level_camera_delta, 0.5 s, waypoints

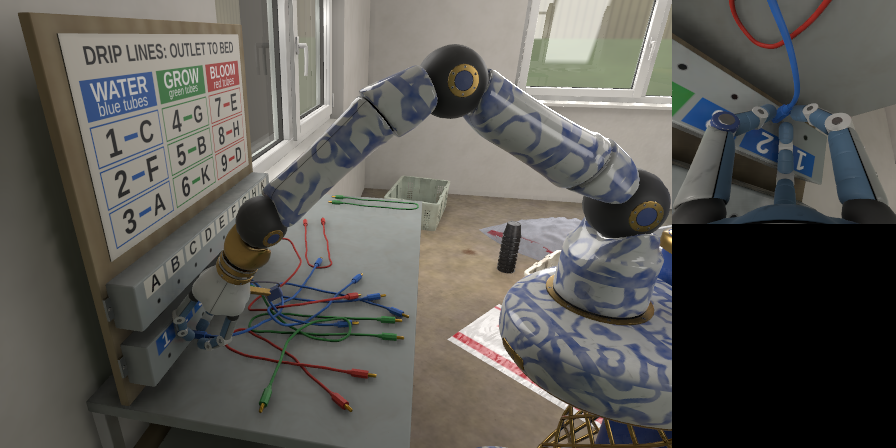R -230 460 587, -50 86 10, -10 6 -99, 16, tips 0 -19 147, 14 9 146, -10 9 145. Base. Camera 529, 0 40 92, 100 0 0

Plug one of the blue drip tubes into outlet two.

R518500500511481497505t500500500i501500500m493500501 B500500500
